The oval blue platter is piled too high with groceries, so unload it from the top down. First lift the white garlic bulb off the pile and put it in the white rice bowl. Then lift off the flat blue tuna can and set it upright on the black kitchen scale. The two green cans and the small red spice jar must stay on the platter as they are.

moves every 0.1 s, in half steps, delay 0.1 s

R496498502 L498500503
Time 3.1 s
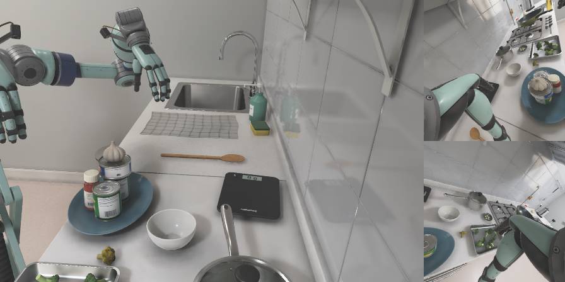C524 R403564406501600499567499426096t515488623i521606624m504606625r487607622e319525378 L455572494501600500433501574096t515512623i521394624m504394625r487393622e418576575

hold
L497498501
L496500499
R499500502 L495502497
L494504494499498502500e512482489
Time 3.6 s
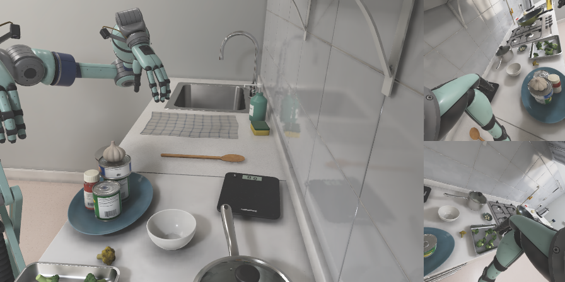C524 R403564406501600499567499426096t515488623i521606624m504606625r487607622e319525378 L454572494501600500433501574096t515512623i521394624m504394625r487393622e418576575

L494504491498498503500e513486492
L495504489e513484492
L493508486498500503500e514482490
L492506483e514480490
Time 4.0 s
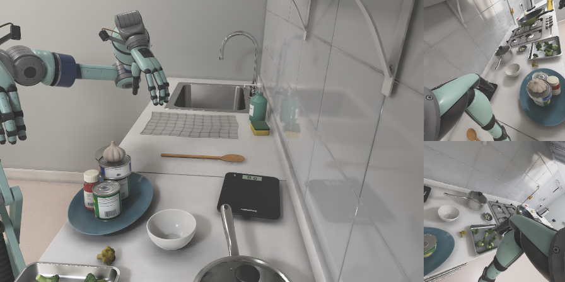C524 R404564406500600499567499426096t515488623i521606624m504606625r487607622e319525378 L454573491499600499432500573096t515512623i521394624m504394625r487393622e419577573

L490510482498498503500e514480490
L490510479e515480488
L488510478498498503500e516480487
L487508477498498503500e516478487
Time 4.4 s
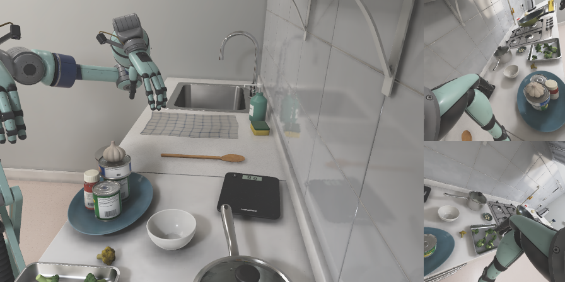C524 R404564406500600499567499426096t515488623i521606624m504606625r487607622e319525378 L452576486497600498431499573096t515512623i521394624m504394625r487393622e421578570

L485510476e516480487
L486510474498500503500e518478480
L484512473498498503500e518480480
L483512475e518480480
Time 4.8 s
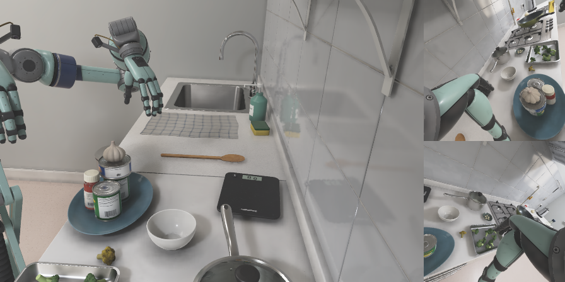C524 R404564406501600499567499426096t515488623i521606624m504606625r487607622e319525378 L450578480494600497430498572096t515512623i521394624m504394625r487393622e424579566

L482512473499498502500e519482479
L482510473e519482479
L483508475499498502500e519478479
L484510477e517478478
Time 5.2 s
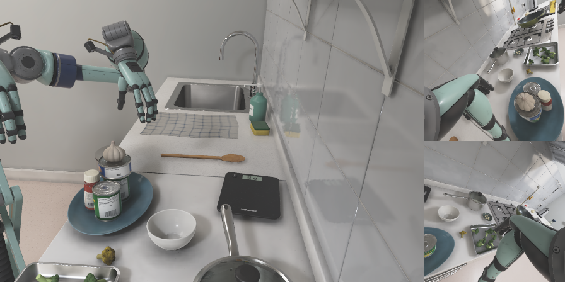C524 R404564406500600499567499426096t515488623i521606624m504606625r487607622e319525378 L447580473493600497429497571096t515512623i521394624m504394625r487393622e427577563

L484508477500498500500e518474480
L482506476498496499500e520482470
L484506477498496499500e522500462
L484506477e524508453
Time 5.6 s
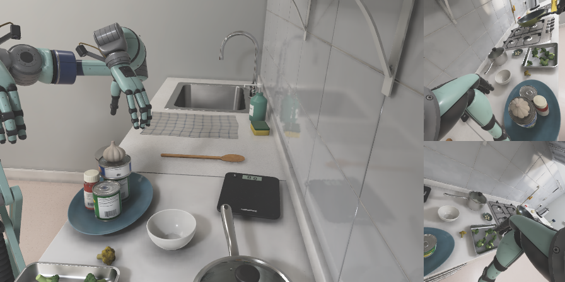C524 R403564406500600499567499426096t515488623i521606624m504606625r487607622e319525378 L444582466493600497428497569096t515512623i521394624m504394625r487393622e429569562

L485506478501498498500e525508452
L486504481e522506455
L485504483501496496500e521502461
L487504487501496496500e519502464
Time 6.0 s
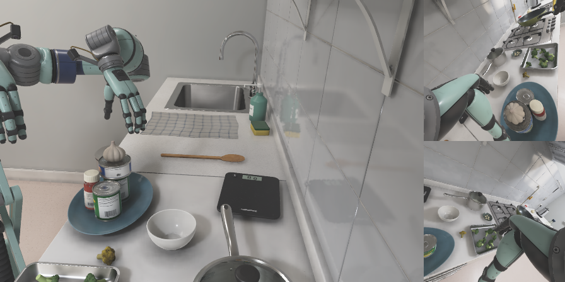C524 R404564406500600499567499426096t515488623i521606624m504606625r487607622e319525378 L441583462494600498427497568096t515512623i521394624m504394625r487393622e431567558

L489504488502496497500e519498464
L489504491501496498500e516498468
L491502492499496497500e514496471
L493502493501496498500e514492471
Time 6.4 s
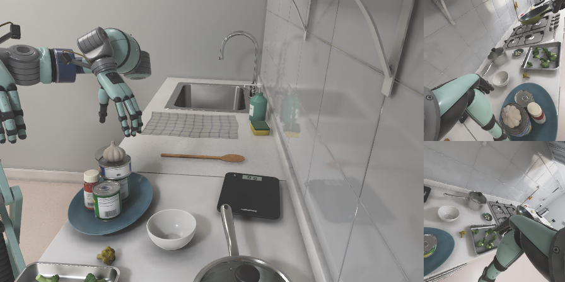C524 R404564406500600499567499426096t515488623i521606624m504606625r487607622e319525378 L439584459496600499424498565096t515512623i521394624m504394625r487393622e433564555

L494500494501496498500e514490476
L495502497501496496500e512492479
L496502499e510496481
L496500499501498498500e513494477
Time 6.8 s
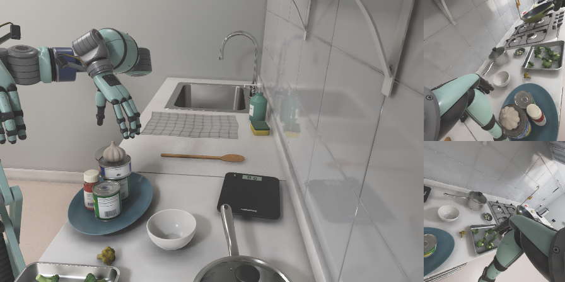C524 R403564406500600499567499426096t515488623i521606624m504606625r487607622e319525378 L439585457499600499422499563096t515512623i521394624m504394625r487393622e434561553

L497500501501498498500e511498476
L497500501501498498500e511502476
Le510502478
L496498502500498500500
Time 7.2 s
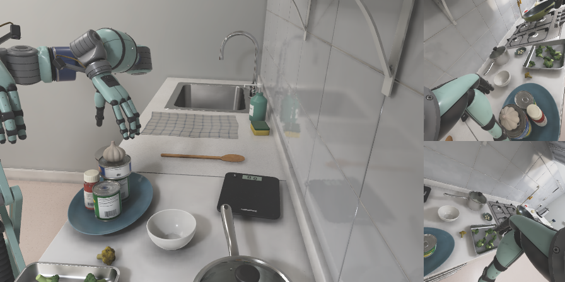C524 R404564406500600499567499426096t515488623i521606624m504606625r487607622e319525378 L438585457500600500421499562096t515512623i521394624m504394625r487393622e434560553

L496498502
hold
hold
hold
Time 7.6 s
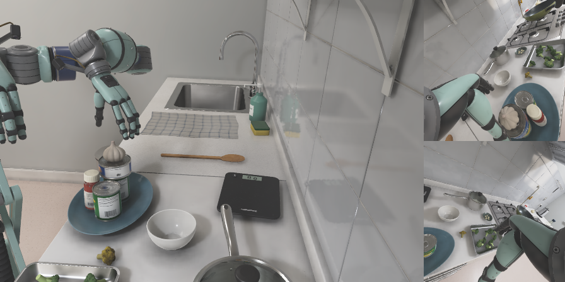C524 R404564406500600499567499426096t515488623i521606624m504606625r487607622e319525378 L438585457500600500421499561096t515512623i521394624m504394625r487393622e434559552

L499498502
hold
L498496503
hold
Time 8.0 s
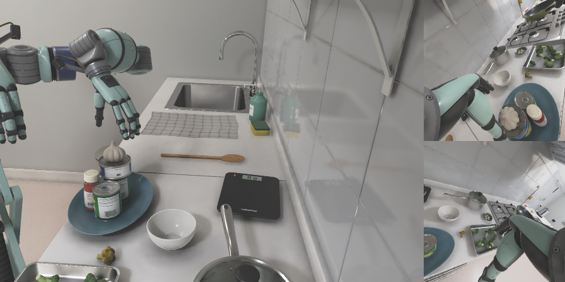C524 R404564406500600499567499426096t515488623i521606624m504606625r487607622e319525378 L438585457500600500421499561096t515512623i521394624m504394625r487393622e434559552

hold
hold
L496506502t500497501i500503501m500503500r500504500
L496516502t500494501i500507501m500507500r500507500
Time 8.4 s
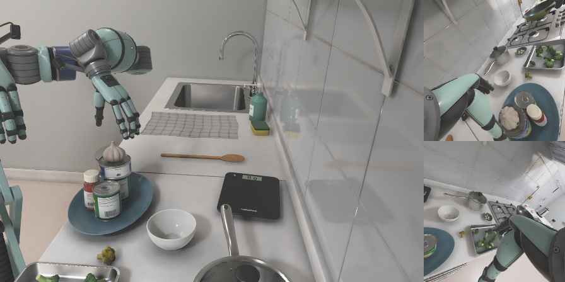C524 R404564406501600499567499426096t515488623i521606624m504606625r487607622e319525378 L438585457500600500421499561096t515512623i521394624m504394625r487393622e434559552

L498524503t500490501i500510501m500510500r500510500
L498526503t500489500i500510500m500511500r500510500
L496524502t500498500i500501500m500501500r500506500
L496524502t500492501i500504501m500502500r500506500
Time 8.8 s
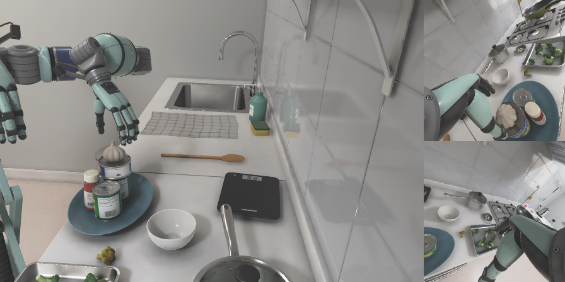C524 R404564406500600499567499426096t515488623i521606624m504606625r487607622e319525378 L438591457500600500421499561080t515501624i521406625m504405625r488405622e434560554

L498524503t500498500i500502500m500502500r500501500
L496524502t500496500m500505500r500503500
L496524502i500502499m500505500
L496522502t500496500i500501500m500501500
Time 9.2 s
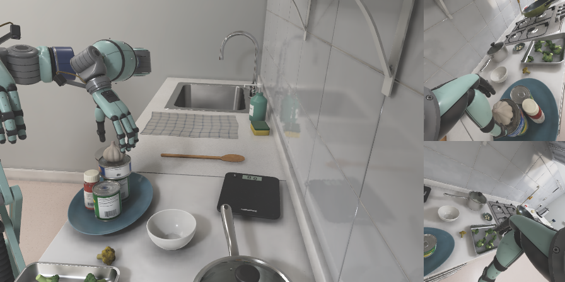C524 R404564406500600499567499426096t515488623i521606624m504606625r487607622e319525378 L438596457500600500421499561075t515497625i521408626m504407625r488408622e433562555

L498522503t500489500i500505500m500503500
L498520503498500499500t500498500i500502500r500502500
L498514503t500498500i500504500m500505500r500505500
Lt500498500i500505500m500505500r500505500
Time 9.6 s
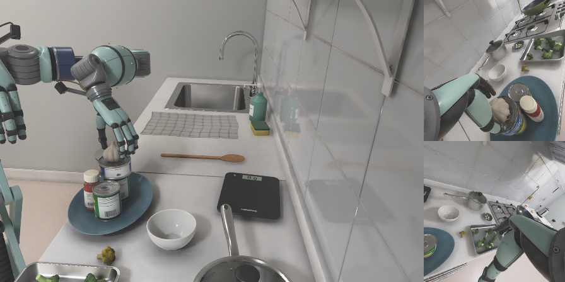C524 R404564406500600499567499426096t515488623i521606624m504606625r487607622e319525378 L437601457500600500421500561065t515491625i521412625m504411625r488410622e433563556

L499500502t500497500m500505500r500505500
L499500502t500497500i500505500m500505500r500505500
L499502502t500497500i500505500m500505500r500505500
L496502502t500497500i500505500m500505500r500505500
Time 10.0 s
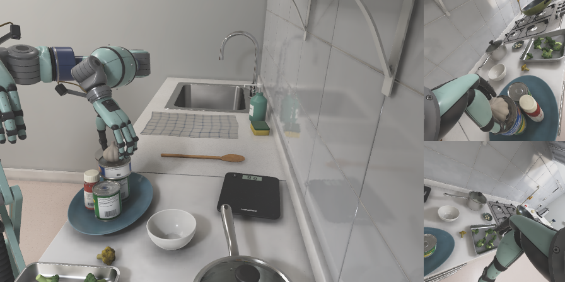C524 R404564406500600499567499426096t515488623i521606624m504606625r487607622e319525378 L438601457500600500421500561058t515489625i521417625m504416625r488416622e433563556

Lt500497500i500505500m500505500r500505500
L499500502t500496500i500505500m500505500r500505500
L499502502t500501500i501500500m500505500r500505500
Lt500494499i500502499m500501499r500504500
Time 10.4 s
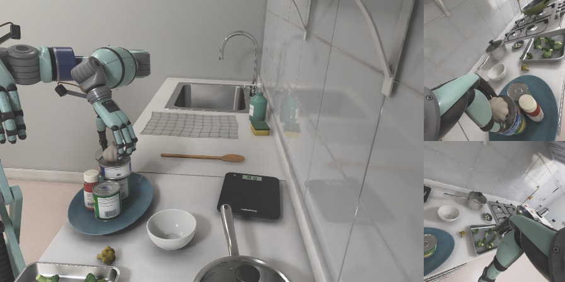C524 R404564406501600499567499426096t515488623i521606624m504606625r487607622e319525378 L438602457500600500421500561051t515488625i521422626m504422626r488423622e433563556

L498502503t500487498i500506499m500501499
L498502503t501481497i499509499m500503499
hold
L499502502t501482498i500511499m500507500r500502500
Lt501483498i500512499m500507499
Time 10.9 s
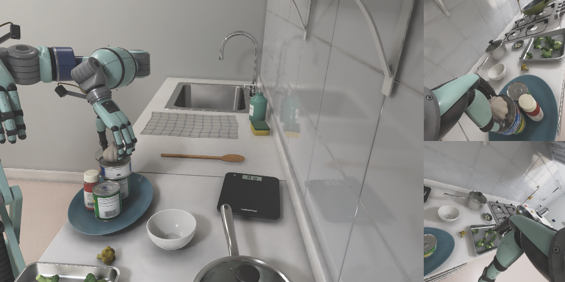C524 R403564406501600499567499426096t515488623i521606624m504606625r487607622e319525378 L437602457500600500421500561049t515485624i521422625m504421625r488426622e433563556

hold
L499500502
L500486500
L505470496e514494471
L517456482
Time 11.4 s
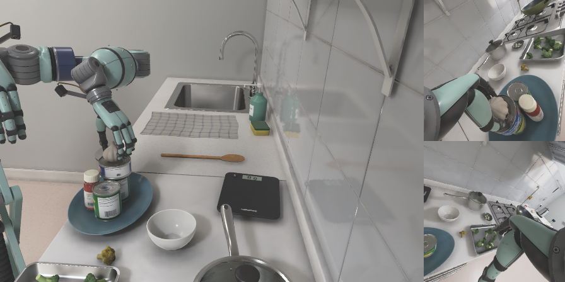C524 R404564406500600499567499426096t515488623i521606624m504606625r487607622e319525378 L437602457500600500421500561049t515486624i521422626m504422625r488428622e433563556

L529452467
L546464449t501482497i499512498m500507499r500501500
L560482434i499514497r500504500
L568498425
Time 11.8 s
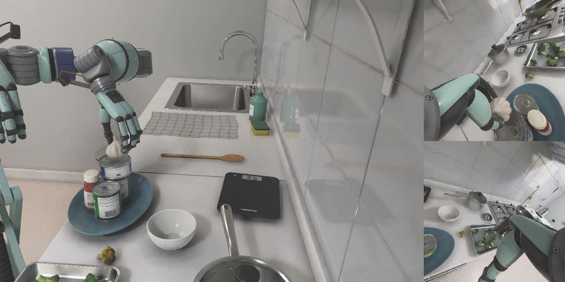C524 R403564406501600499567499426096t515488623i521606624m504606625r487607622e319525378 L444593450500600500421500561042t515482624i521424626m504426625r488428622e436562548

L572506423
L572508423
L572508423e514510402
L568512425e510506401
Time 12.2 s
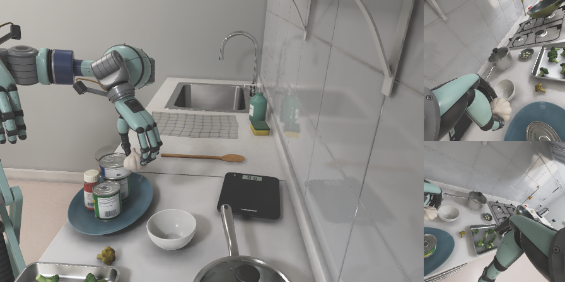C524 R404564406500600499567499426096t515488623i521606624m504606625r487607622e319525378 L459594434499600500421499561042t515482624i521425625m504426625r488432622e440564532

L565516430e505508405
L556530441e501518412
L546542451e497522424
L533558464e496526437
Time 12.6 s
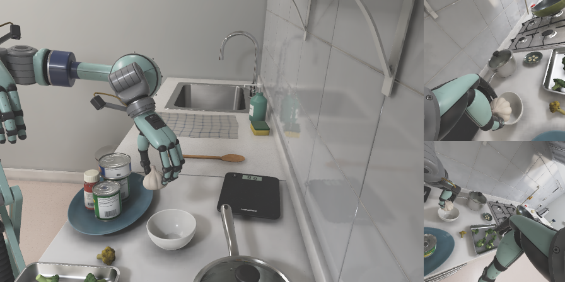C524 R404564406501600499567499426096t515488623i521606624m504606625r487607622e319525378 L473598418499600500421499561042t515482624i521425625m504427625r488432622e441565517

L523566477
L512562489
L502550497
L499530502
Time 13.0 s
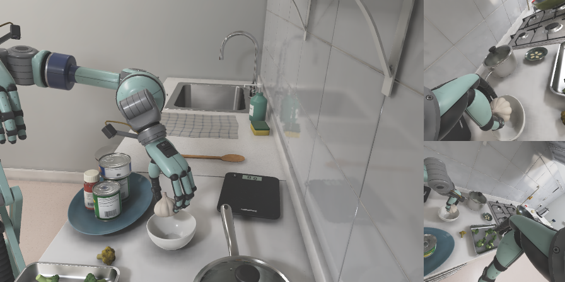C524 R404564406500600499567499426096t515488623i521606624m504606625r487607622e319525378 L479611412499600500421499561042t515482624i521425625m504427625r488432622e441570511

L498512503
hold
hold
hold
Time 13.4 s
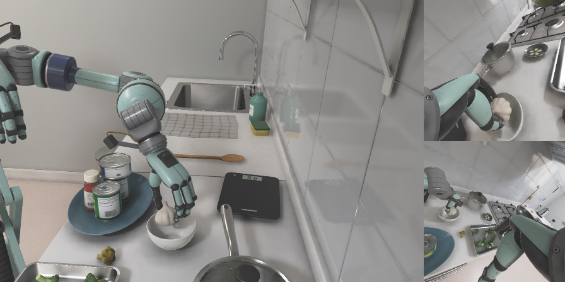C524 R404564406501600499567499426096t515488623i521606624m504606625r487607622e319525378 L479615412500600500421500561042t515482624i521425625m504427625r488432622e441572511

hold
hold
L495498504
hold
hold
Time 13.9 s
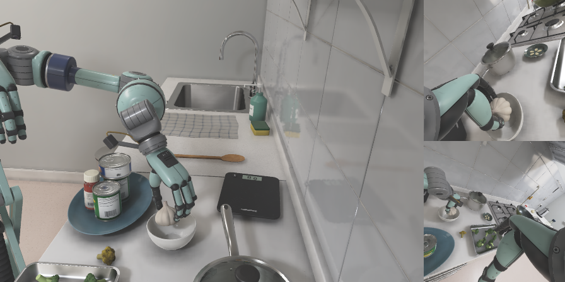C524 R404564406500600499567499426096t515488623i521606624m504606625r487607622e319525378 L479615412500600500421500561042t515482624i521425625m504427625r488432622e441572511

hold
L499508502
L498520503
L496532502
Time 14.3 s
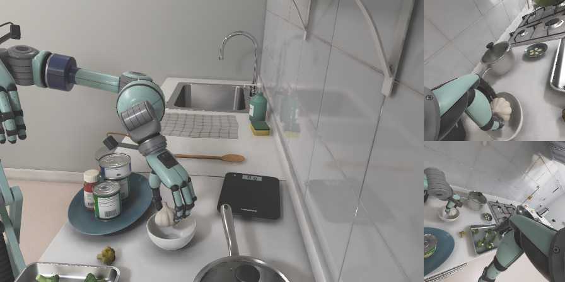C524 R403564406501600499567499426096t515488623i521606624m504606625r487607622e319525378 L479616412500600500421500561042t515482624i521425625m504427625r488432622e441572511

L498538503
L498536503
L498528503
L496522502
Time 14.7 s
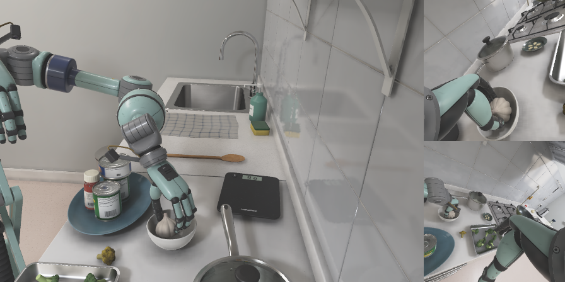C524 R404564406500600499567499426096t515488623i521606624m504606625r487607622e319525378 L479624412500600500421500561042t515482624i521425625m504427625r488432622e440576511

L496518502t501487498i500509499m500503500
Lt500496500i500503500m500501500
Lt500501500i500499500m500499500
Lr500499500
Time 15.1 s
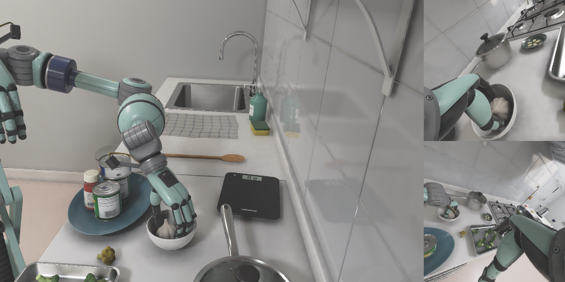C524 R404564406500600499567499426096t515488623i521606624m504606625r487607622e319525378 L479627412500600500421500561043t515483624i521424626m504426625r488432622e440577511

Lt500501500i500499500m500499500r500498500
Lm500499500
Lt500503500i500497500m500497500r500496500
Lt501505500i500494500m500494500r500492500
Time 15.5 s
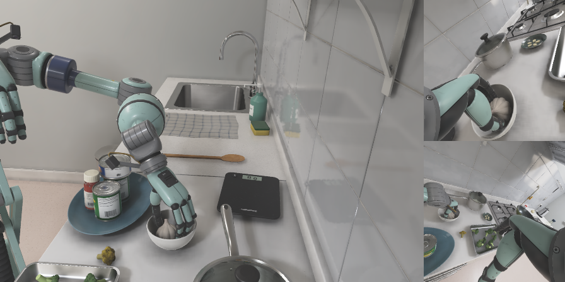C524 R404564406500600499567499426096t515488623i521606624m504606625r487607622e319525378 L479627412500600500421500561046t514484625i521422626m504424625r488430622e440577511

L498494503i500496500r500490500
L498482503t500502500r500491500
L499464502i500501500e500484474
L497436501t500503500i500497500m500496500r500494500
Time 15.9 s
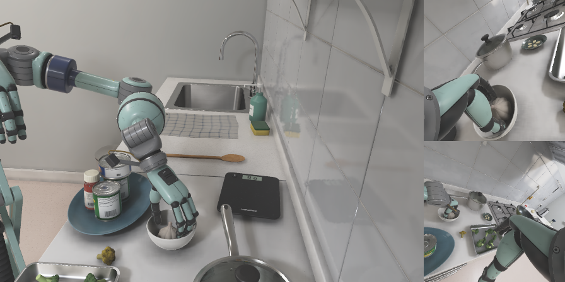C524 R404564406500600499567499426096t515488623i521606624m504606625r487607622e319525378 L479626412500600500421500561055t515488625i521418626m504419625r488420622e440577511

L496414502t500507500i500494500m500493500r500492500
L492408509t500510500i500490500m500490500r500490500
L485412516t500511500i500489500m500489500r500489500
L475420527t500511500i500489500m500488500r500489500
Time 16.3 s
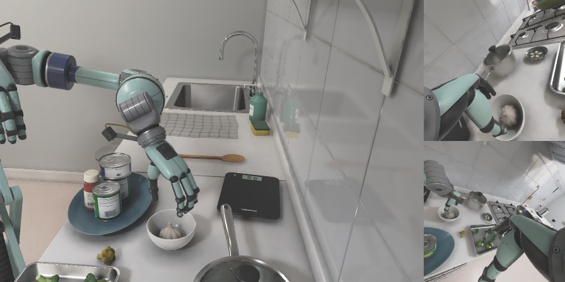C524 R403564406500600499567499426096t515488623i521606624m504606625r487607622e319525378 L478608413500600500421500561071t515496625i521410626m504411625r488410622e441570512

L467432536t500511499i500489499m500488500r500490500
L456448545t500511498i500492499m501489500r500489500e502478518
L445460555i500493499
L437474566
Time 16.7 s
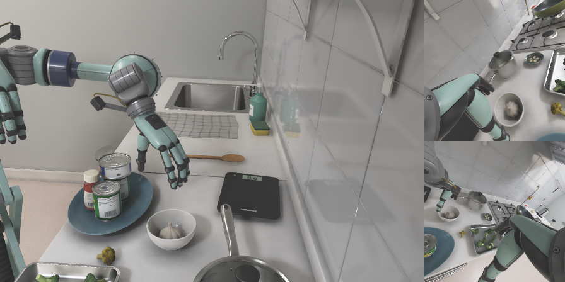C524 R404564406500600499567499426096t515488623i521606624m504606625r487607622e319525378 L471596421500600500421501561096t515509623i521397625m504396625r488396622e442565518

L430484574
L425490578m500499500
L422494578
L421494580
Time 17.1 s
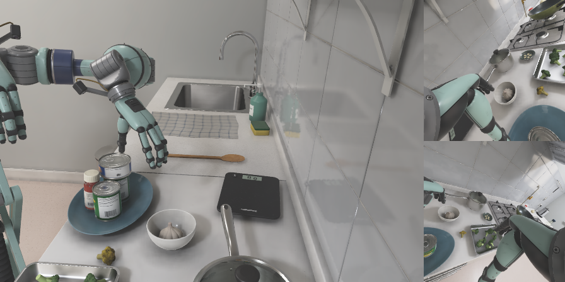C524 R404564406500600499567499426096t515488623i521606624m504606625r487607622e319525378 L456593436501600499421501561096t515512623i521396625m504394625r488394622e440563533

L423496581
L427504574
L436516565
L456528545
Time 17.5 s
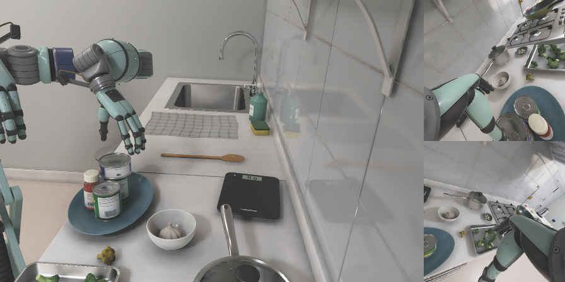C524 R403564406500600499567499426096t515488623i521606624m504606625r487607622e319525378 L441593452501600499421501561096t515512623i521396625m504394625r488394622e436562548

L475534527
L490526512
hold
hold
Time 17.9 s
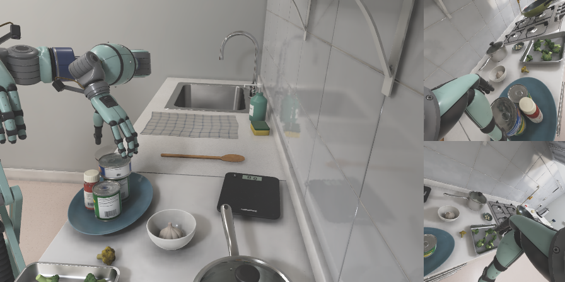C524 R404564406500600499567499426096t515488623i521606624m504606625r487607622e319525378 L437599456500600500421500561096t515512623i521396625m504394625r488394622e433563554

hold
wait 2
L499500502
hold
hold
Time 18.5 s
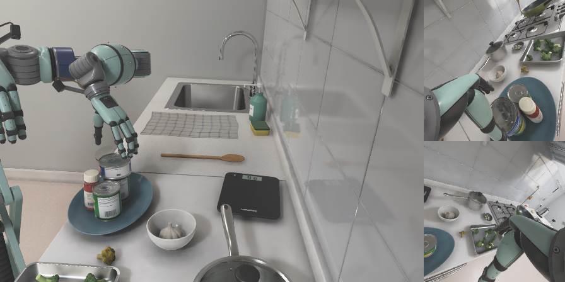C524 R404564406500600499567499426096t515488623i521606624m504606625r487607622e319525378 L437599456500600500421500561096t515512623i521396625m504394625r488394622e433563554

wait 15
L496508502
L496520502
L499534502
L499540502e507510483
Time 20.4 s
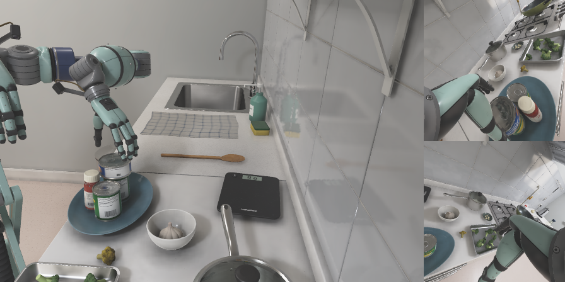C524 R404564406501600499567499426096t515488623i521606624m504606625r487607622e319525378 L436601456500600500421500561096t515512623i521396625m504394625r488394622e433563555

L501536503
L501524503t500492502i500502501m500502500r500501500
L498514503t500489502i500505501m500505500r500505500
hold
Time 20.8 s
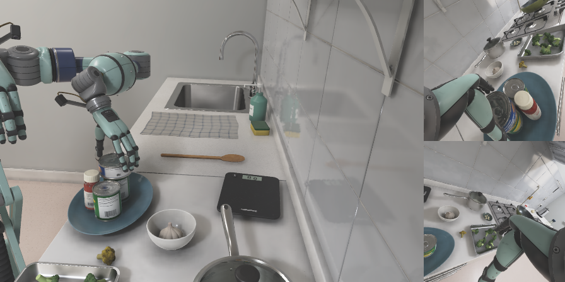C524 R404564406500600499567499426096t515488623i521606624m504606625r487607622e319525378 L437609456500600500421500561096t515511623i521396625m504394625r488394622e433564555

L497502501t500494500i500505500m500505500r500504500
L499502502t500496500i500504500m500505500r500504500
Lt500496500m500505500r500504500
Lt500501500i500504500m500505500r500504500
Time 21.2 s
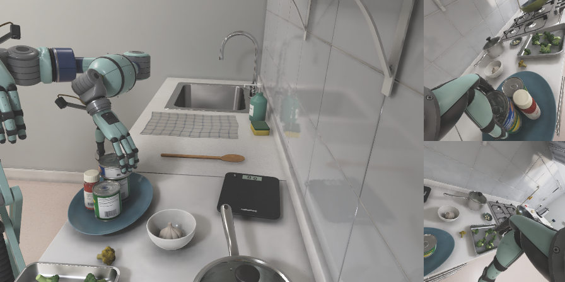C524 R403564406501600499567499426096t515488623i521606624m504606625r487607622e319525378 L437610456500600500421500561084t515501624i521403626m504400625r488399622e433565555

L499500502m500505500r500504500
L499502502i500498500m500505500r500504500
Lm500505500r500504500
Lt500492501i500503500m500501500r500506500
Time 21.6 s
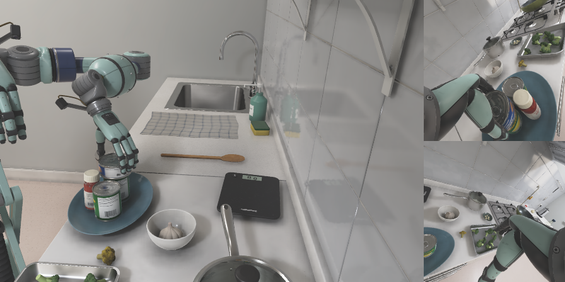C524 R404564406500600499567499426096t515488623i521606624m504606625r487607622e319525378 L437610456500600500421500561083t515503624i521404626m504406625r488405622e433565555

Lt501480501i500512501m500504500
Lt501469500i499518501m500507500r500503500
L498496503t501469499i499516501m500510500
L499484502i499516500m500511499r500504500
